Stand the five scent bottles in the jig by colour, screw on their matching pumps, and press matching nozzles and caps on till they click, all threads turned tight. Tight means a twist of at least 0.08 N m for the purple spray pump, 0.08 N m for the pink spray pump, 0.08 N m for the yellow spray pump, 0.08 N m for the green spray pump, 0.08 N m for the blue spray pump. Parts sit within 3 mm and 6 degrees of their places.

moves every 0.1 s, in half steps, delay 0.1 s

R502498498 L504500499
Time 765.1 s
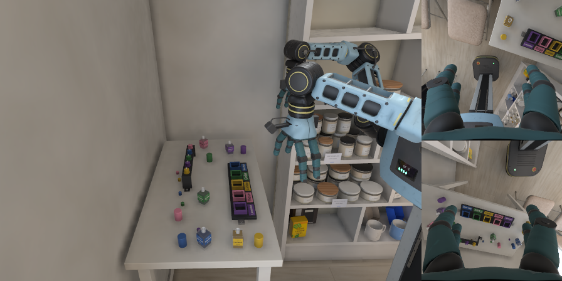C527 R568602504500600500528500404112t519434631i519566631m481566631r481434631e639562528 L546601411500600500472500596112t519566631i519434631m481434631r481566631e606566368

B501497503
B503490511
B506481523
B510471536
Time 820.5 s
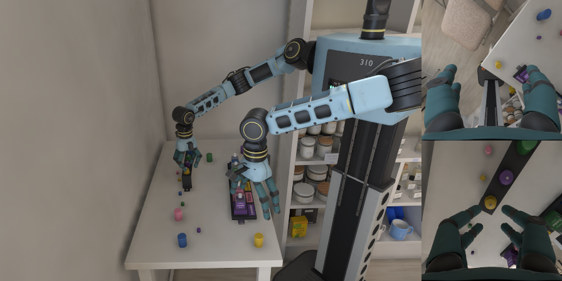C527 R465659505500600499587500549032t519475632i519524631m481525632r481476631e525586551 L519626406500600500442500581112t519566631i519434631m481434631r481566631e588544385

hold
R504498499
R504498499
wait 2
L506498499
L508498499
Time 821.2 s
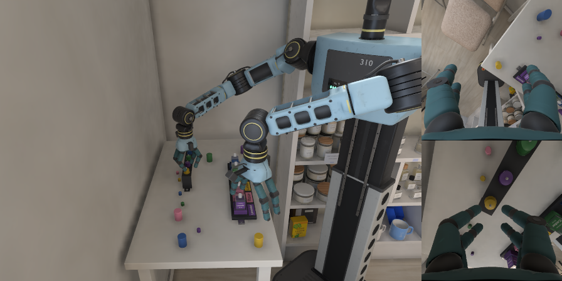C527 R465659506500600500587500549032t519475632i519524631m481525632r481476631e525586551 L519626406500600500442500581112t519566631i519434631m481434631r481566631e588544385

hold
L506498499
hold
hold
R500514498
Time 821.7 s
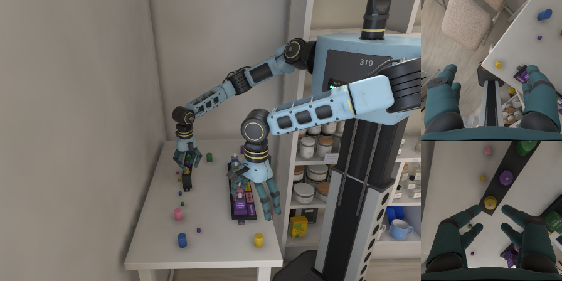C527 R465659505500600500587500549032t519475632i519524631m481525632r481476631e525586551 L519626405500600500441500581112t519566631i519434631m481434631r481566631e589544385

R501530496t500506500i500495500m500494500r500506500
R501542494
R503544496t500506500i500494500m500494500r500506500
R502530498t500506500i500494500m500494500r500506500
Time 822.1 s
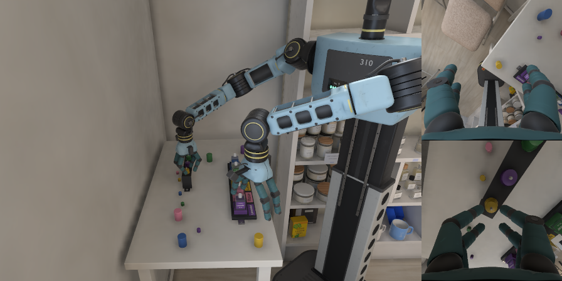C527 R465664505500600500587500549023t519481632i519520631m481520632r481480631e525588549 L519626405500600500441500581112t519566631i519434631m481434631r481566631e589544385

Ri500495500m500495500r500505500
Rt500504498i500494498m500494498r500506498
Rt500507496i500488495m500490495r500510495
Rt500510495i500483492m500486493r500514493
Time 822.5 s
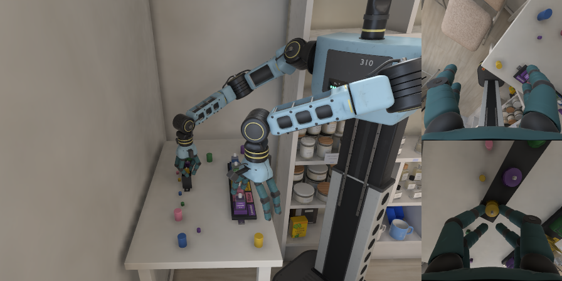C527 R465666505500600500587500549018t519484631i519517631m481514631r481486630e525589548 L519626405500600500442500581112t519566631i519434631m481434631r481566631e589544385

R502496500i500484493r500511495
R502478500t500511496m500493497
R504456501
R504432501i500484494
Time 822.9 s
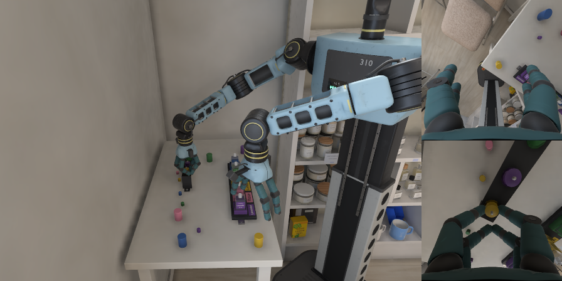C527 R465664505500600500587500549016t519484630i519516631m481506627r481494627e525588549 L519626405500600500442500581112t519566631i519434631m481434631r481566631e589544385

R504416501500496500500
R504404499500478500500
R508400499500456500500
R514402499500430500500
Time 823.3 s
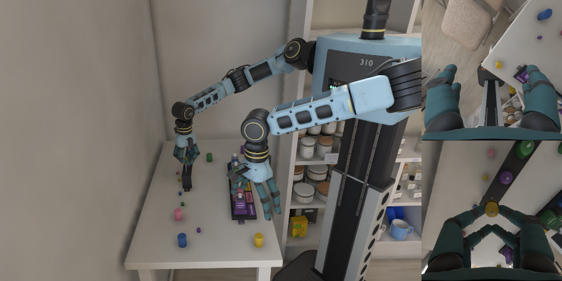C527 R465652505499600500584500554016t519484630i519517631m481506627r481494627e525584552 L519626405500600500441500581112t519566631i519434631m481434631r481566631e589544385

R525408498500414500500
R537420499500402498500
R547432498500398498500
R557450498500398498500
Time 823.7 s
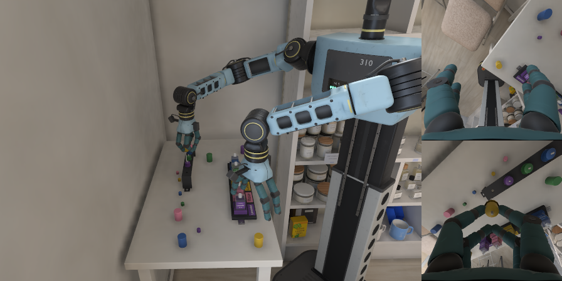C527 R469637505499600500549500587016t519484630i519517631m481506627r481494627e524576557 L519626405500600500442500581112t519566631i519434631m481434631r481566631e589544385

R564464497500398498500
R568480496500398498500
R568490494500398498500
R570500494498398498500
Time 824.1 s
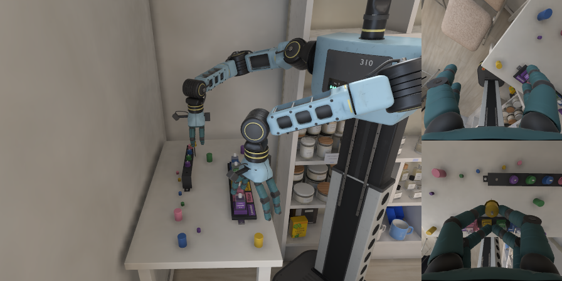C527 R480631504499600500486499599016t519484630i519517631m481506627r481494627e527567565 L519626405500600500442500581112t519566631i519434631m481434631r481566631e589544385

R570506496498398500500
R570512496498398500500
R568514496500398500500
R568518496500398498500
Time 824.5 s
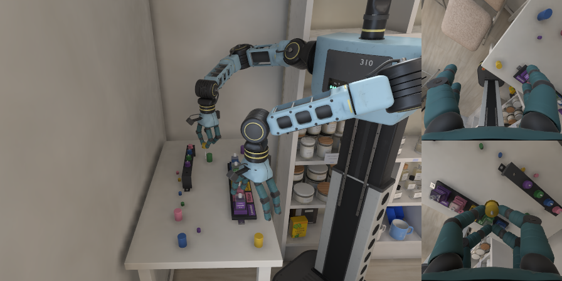C527 R490633504499600500439500579016t519484630i519517631m481506627r481494627e529562568 L519626405500600500442500581112t519566631i519434631m481434631r481566631e589544385

R570520496500400498500
R572526497500400498500
R574528495500400500500
R578534496500400500500
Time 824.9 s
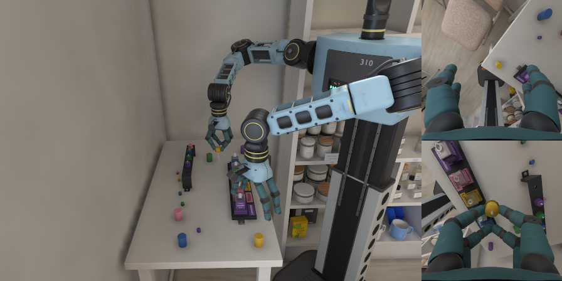C527 R501637503500600500405500532016t519484630i519517631m481506627r481494627e530559570 L519626405500600500442500581112t519566631i519434631m481434631r481566631e589544385

R578538494500404500500
R568538496500420498500
R552534495500442498500
R533522498500466498500
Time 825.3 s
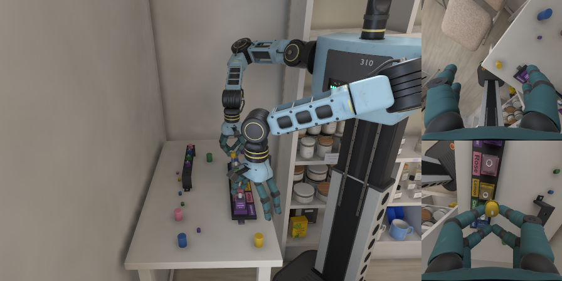C527 R513644502500600500403500477016t519484630i519517631m481506627r481494627e531559570 L519626405500600500442500581112t519566631i519434631m481434631r481566631e589544385

R516512499
hold
hold
hold
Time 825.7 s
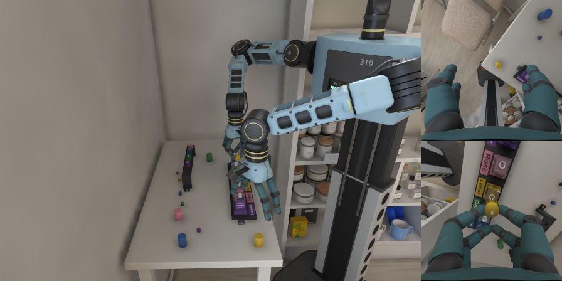C527 R515645502500600500404500470016t519484630i519517631m481506627r481494627e531560570 L519626405500600500442500581112t519566631i519434631m481434631r481566631e589544385

R504504499498500502500
R505512497497500504500
R505532497
R502552498499500504500t500510497i500483493
R502572498
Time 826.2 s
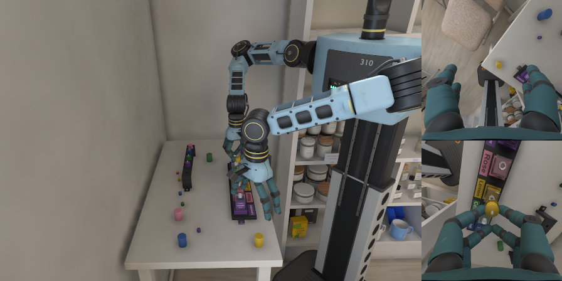C527 R515649502499600499405499470016t519484630i519517631m481506627r481494627e531561570 L519626405500600500442500581112t519566631i519434631m481434631r481566631e589544385

R504580499
R504570499
R504550501
R504526501
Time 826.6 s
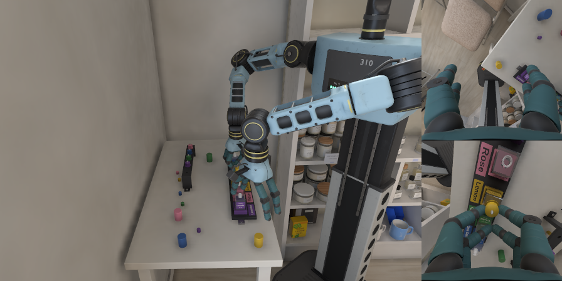C527 R515661502498600499405498470016t519484631i519517631m481506627r481494627e531570568 L519626405500600500442500581112t519566631i519434631m481434631r481566631e589544385

hold
hold
R502506500
hold
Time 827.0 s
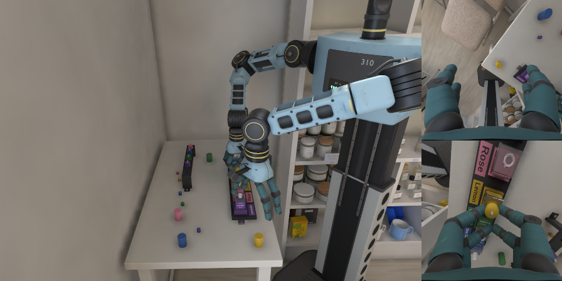C527 R515663502498600499405498470016t519484631i519516630m481506627r481494627e532571568 L520626405500600500442500581112t519566631i519434631m481434631r481566631e589544385

hold
R506504501502524500500
R510504500502552500500t500511496i500482493m500493497r500507497
R514504499502592500500
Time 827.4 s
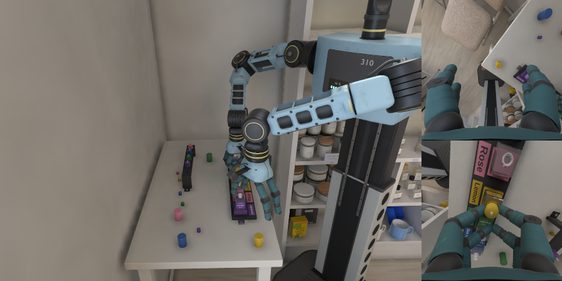C527 R515663502498600499403498476016t519484631i519516630m481506627r481494627e532571568 L520626405500600500442500581112t519566631i519434631m481434631r481566631e589544385

R519502495500622500500
R521498494500642500500
R520500489500650500500
R517500485500652498500
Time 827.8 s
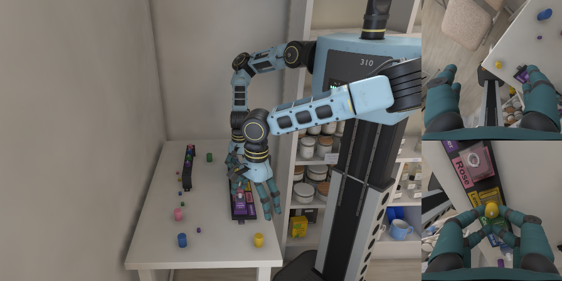C527 R518663501498600500409498542016t519484631i519516630m481506627r481494627e532573568 L519626405500600500441500581112t519566631i519434631m481434631r481566631e589544385

R515500482500652498500
R509500481500652500500
R506500481502652500500
R502500480502652498500
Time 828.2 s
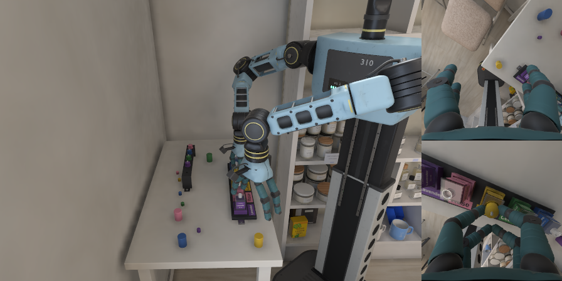C527 R520663499500600501474499596016t519484631i519516630m481506627r481494627e534577567 L519626405500600500442500581112t519566631i519434631m481434631r481566631e589544385

R498500479500652498500
R493500481500652500500
R489500484500650500500
R486500487500650500500
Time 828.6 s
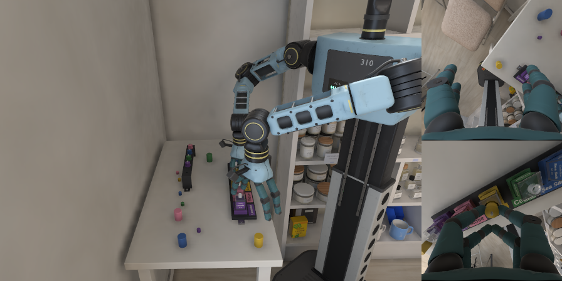C527 R519663495501600501565499576016t519484631i519516630m481506627r481494627e536585565 L519626405500600500441500581112t519566631i519434631m481434631r481566631e589544385

R483500491500652498500e526542490
R483500495500652498500
R482500499500652500500
R483500505502652500500
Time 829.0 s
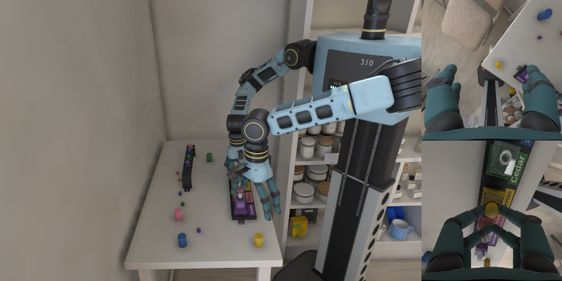C527 R516663494503600499599498510016t519484631i519516630m481506627r481494627e539589564 L519626405500600500442500581112t519566631i519434631m481434631r481566631e589544385

R484500509502648500500
R488500510500628500500
R492500509500600500500t500508498i500486495m500495498r500505498
R497500506500562500500t500503499i500495498m500498499r500502499
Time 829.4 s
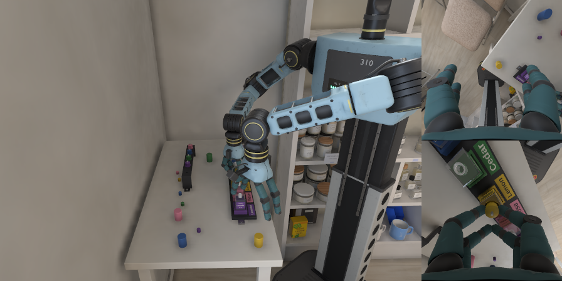C527 R513664495501600498572497431016t519484631i519516630m481506627r481494627e546595564 L519626405500600500442500581112t519566631i519434631m481434631r481566631e589544385

Rt500499500i500501500m500501500r500499500
Rt500497500i500503500m500503500r500497500
Rt500495500i500505500m500505500r500495500
R502498500t500494500i500506500m500510502r500490502
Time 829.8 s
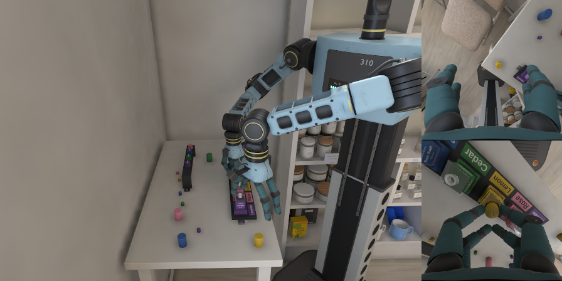C527 R513664495501600498562497422021t519482631i519519631m481508627r481492627e547596564 L519626405500600500442500581112t519566631i519434631m481434631r481566631e589544385

Rt500496500m500511503r500489503
Ri500501500m500510503r500490503
R504498499500494500500r500493502
R507498497500470500500m500504501
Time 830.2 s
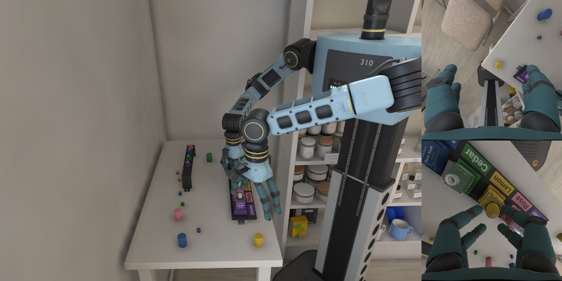C527 R513664495501600498562497422030t519477631i519523631m481519630r481481630e547596564 L519626405500600500442500581112t519566631i519434631m481434631r481566631e589544385

R509498494500436502500
R514498492500398502500
R518498491500372502500
R521498494500356502500
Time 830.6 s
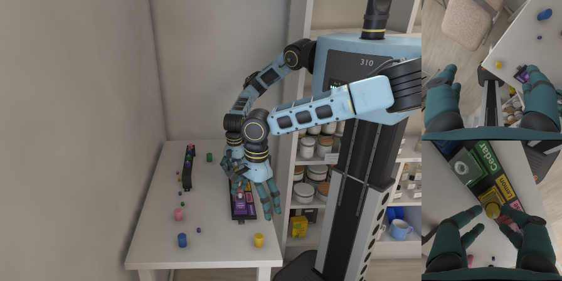C527 R514664494501600498592498460029t519477631i519523631m481522631r481478631e543593564 L519626405500600500442500581112t519566631i519434631m481434631r481566631e589544385

R521498496500350502500r500499500
R522498502500346502500
R523498506500346502500
R520498512500346502500
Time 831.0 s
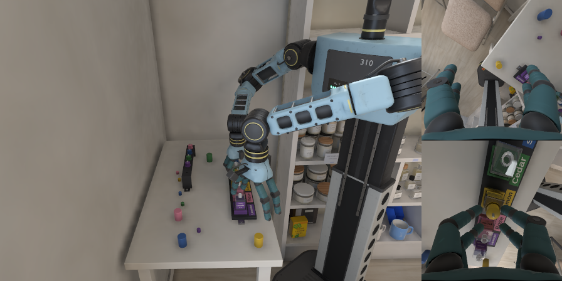C527 R517664494501600500594499534029t519477631i519523631m481522631r481478631e539588565 L519626405500600500442500581112t519566631i519434631m481434631r481566631e589544385

R520498514500348502500
R513498517500348500500
R511498518500348500500
R506498521500346500500
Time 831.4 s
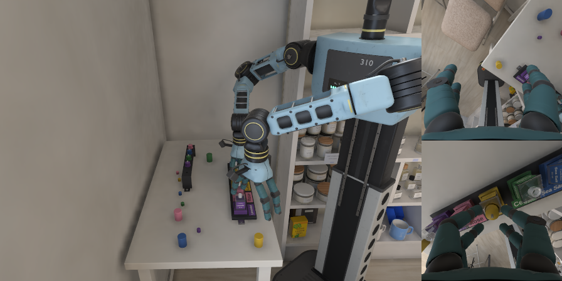C527 R519664496500600500534500594029t519477631i519523631m481522631r481477631e535582566 L519626405500600500442500581112t519566631i519434631m481434631r481566631e589544385

R502498521498346502500
R496498522500346502500
R493498519500346502500
R489498516500346500500
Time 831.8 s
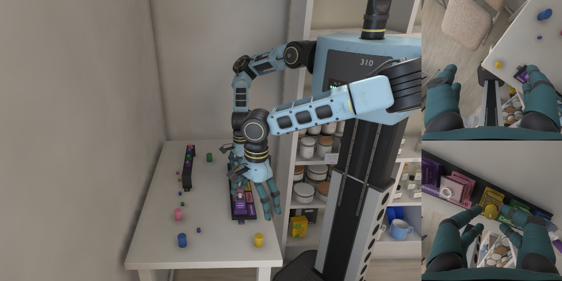C527 R519663500499600500449500586029t519477631i519523631m481522631r481477631e533576568 L519626405500600500442500581112t519566631i519434631m481434631r481566631e589544385

R486498512500346500500
R484498509500348500500
R481498505500350500500
R486498501500364500500
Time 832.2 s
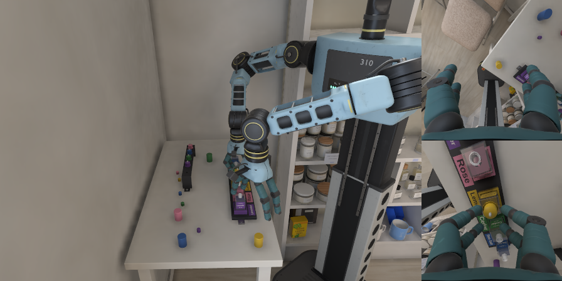C527 R516663502500600500400500505029t519477631i519523631m481522631r481477631e532572568 L519626405500600500442500581112t519566631i519434631m481434631r481566631e589544385

R486498499500386500500
R492498499500426500500
hold
hold
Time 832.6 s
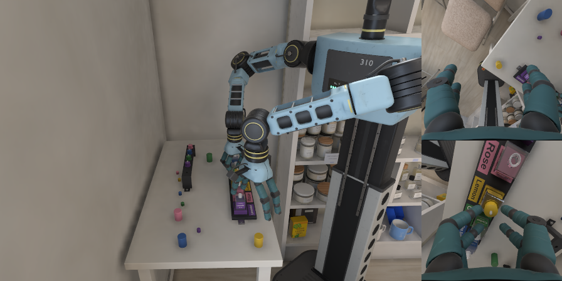C527 R514663502500600499410500455029t519477631i519523631m481522631r481477631e531572567 L519626405500600500442500581112t519566631i519434631m481434631r481566631e589544385

hold
hold
Rt500505500i500496500m500496500r500504500
R504500499t500510500i500490500m500490500r500510500
Ri500491500m500492500r500509500
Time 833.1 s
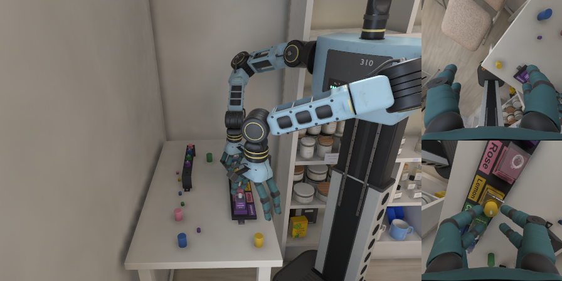C527 R514663502500600499411500455025t519480631i519521631m481520631r481479631e531572567 L519626405500600500442500581112t519566631i519434631m481434631r481566631e589544385

Rt500502499i500496499m500496499r500504499
Rt500505497i500491496m500493496r500507496
Rt500509495i500484492m500487493r500512493
Ri500485494r500511495
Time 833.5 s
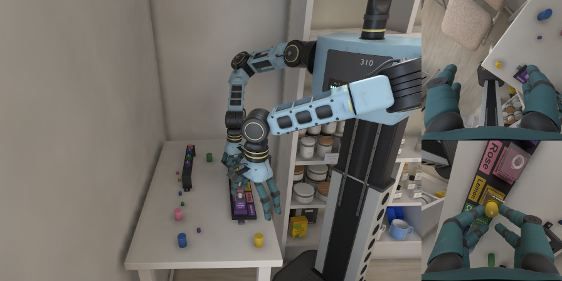C527 R514664502500600499411500455017t519483630i519516630m481509628r481490628e531572567 L519626405500600500442500581112t519566631i519434631m481434631r481566631e589544385

R504498501500504500500t500511496i500484493m500490496r500509496
R508496501500524500500i500484494m500494498r500506498
R512496502500550500500
R518498501500590500500
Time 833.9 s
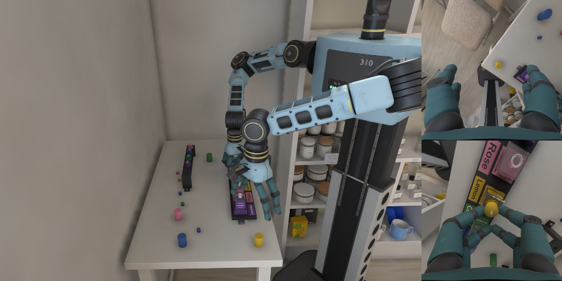C527 R514663502500600499408500461017t519483630i519516630m481506627r481493627e531572567 L519626405500600500442500581112t519566631i519434631m481434631r481566631e589544385

R522498502500620498500t500509497i500486495m500497499r500504499
R525498498500642498500t500510497i500484494m500495498r500505498
R525498494502648500500i500483494m500494498r500506498
R523498488502652500500i500483493
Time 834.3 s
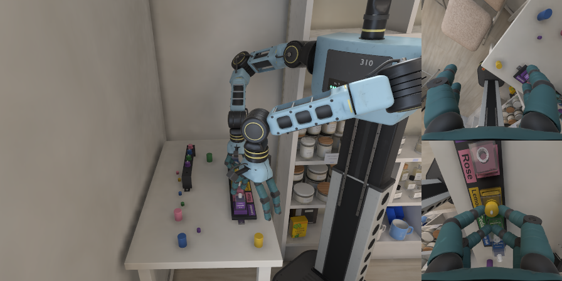C527 R517663502500600499403501526016t519484630i519516630m481506627r481493627e532572568 L519626405500600500442500581112t519566631i519434631m481434631r481566631e589544385

R521500484502652500500m500494497
R516500480500652500500
R512500478500652500500
R506500477500652500500
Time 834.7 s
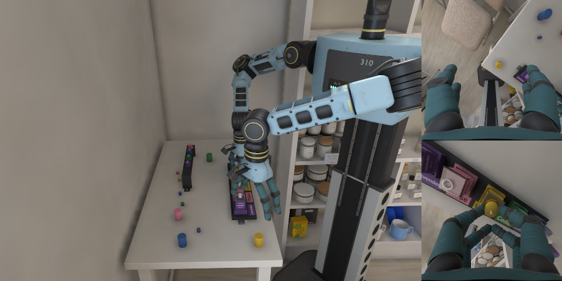C527 R520664500500600500457500590016t519484630i519516630m481506627r481493627e533575568 L519626405500600500442500581112t519566631i519434631m481434631r481566631e589544385

R502500476500652500500e516544491
R498500477500652500500
R494500479500652500500
R489500482502652500500
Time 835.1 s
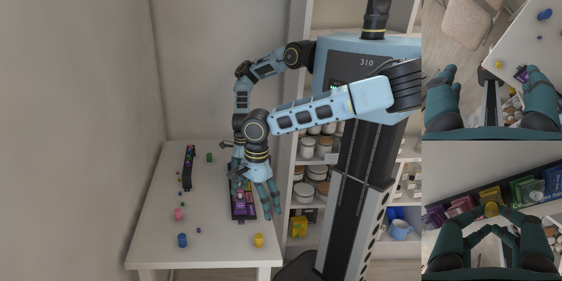C527 R520664495500600499551500586016t519484630i519516630m481506627r481493627e536583566 L519626405500600500442500581112t519566631i519434631m481434631r481566631e589544385

R484500485502652500500
R481500491502652500500
R481500494500652500500
R480500498500652500500
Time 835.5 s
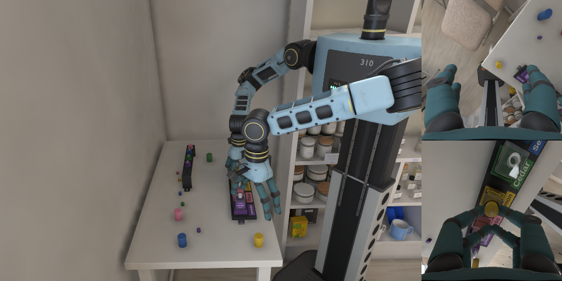C527 R517664493500600500596500527016t519484630i519516630m481506627r481493627e538588564 L519626405500600500441500581112t519566631i519434631m481434631r481566631e589544385

R481500505500648500500e534542490
R484498507502628500500
R488498508502600500500t500508497i500487495m500496498r500505498
R495498505502562502500t500503499i500496498m500499499r500502499
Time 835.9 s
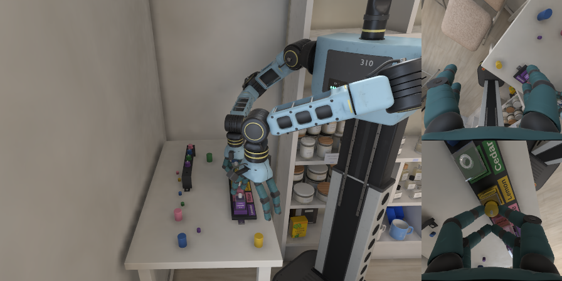C527 R514664494501600500586499449016t519484630i519516630m481506627r481493627e544594563 L519626405500600500442500581112t519566631i519434631m481434631r481566631e589544385

Rt500499500i500501500m500501500r500499500
Rt500497500i500503500m500503500r500497500
Rt500495500i500504500m500504500r500495500
hold
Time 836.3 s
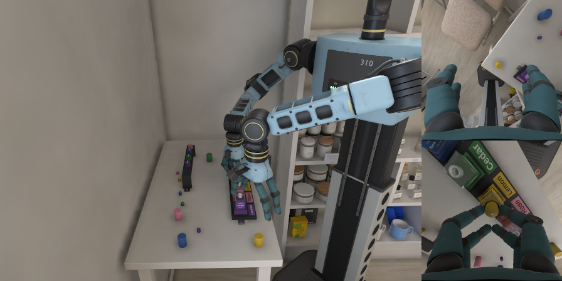C527 R513664494500600500574500433022t518481630i519519631m481508627r481492628e546596563 L519626405500600500442500581112t519566631i519434631m481434631r481566631e589544385

Rt500499500i500502500m500507501r500493501
Rt500499500m500509502r500492502
R502500498500496500500m500509503r500491503
R505500497500476500500t500499501i500501501m500507503
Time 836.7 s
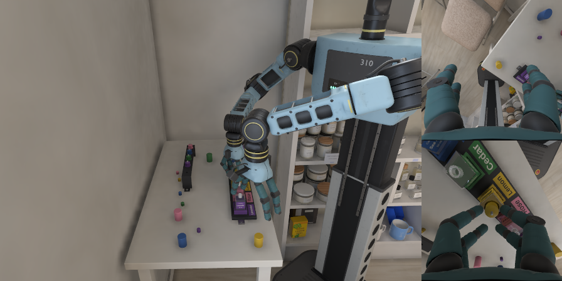C527 R513664494500600500575500433027t518478630i519521631m481517629r481483629e546596563 L519626405500600500442500581112t519566631i519434631m481434631r481566631e589544385

R509498496500448500500m500505502r500495502
R515498495500410500500i500501500
R521498494500378500500
R525498496500358500500
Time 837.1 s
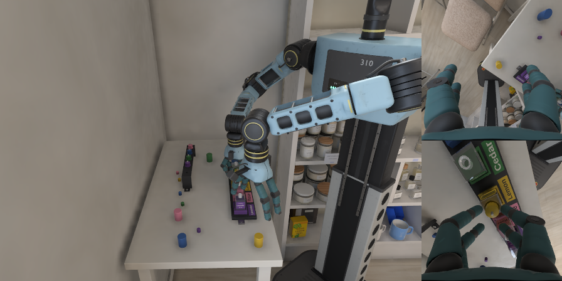C527 R514664494500600500592500461029t518478631i519522631m481521631r481478631e544595563 L519626405500600500442500581112t519566631i519434631m481434631r481566631e589544385

R526498501500352500500m500501500
R526498505498350500500
R525498509498348500500
R522498514500348500500
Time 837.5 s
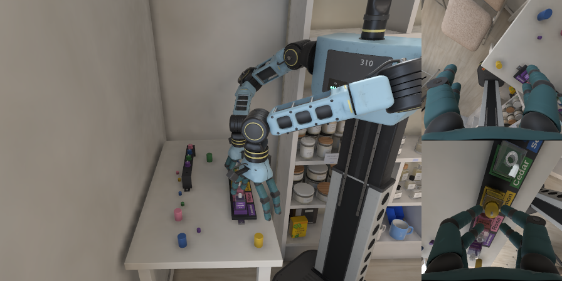C527 R518664494500600500590500543029t518478631i519523631m481522631r481478631e539588564 L519626405500600500442500581112t519566631i519434631m481434631r481566631e589544385

R517498517500348500500
R513498521500348500500
R508498522500348500500
R504498525500348500500
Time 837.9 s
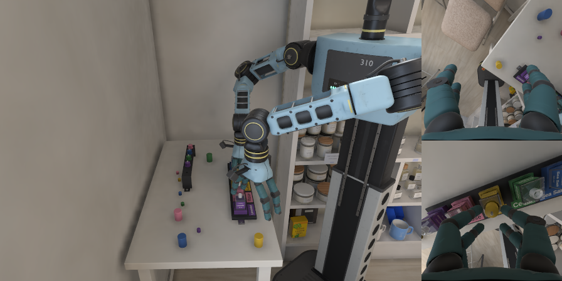C527 R521664497500600500514500599029t518478631i519523631m481522631r481478631e535580567 L519626405500600500442500581112t519566631i519434631m481434631r481566631e589544385

R498498524500348500500
R494498521500348500500
R489500518498348500500
R487500516500348500500
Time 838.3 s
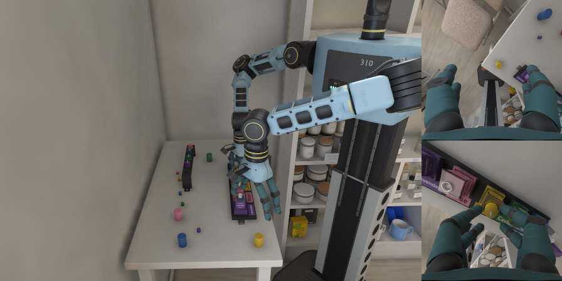C527 R520664501500600500442500581029t518478631i519523631m481522631r481478631e533575568 L519626405500600500442500581112t519566631i519434631m481434631r481566631e589544385

R482498511500348500500
R481498507500348500500
R479498502500352500500
R484498499500372500500
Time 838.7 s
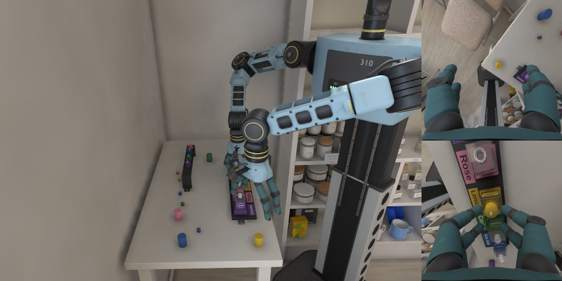C527 R517664502500600500400500508029t518478631i519523631m481522631r481478631e532572568 L519626405500600500442500581112t519566631i519434631m481434631r481566631e589544385

R488498498500398500500
R494498497500438500500
R498500498500468500500
hold
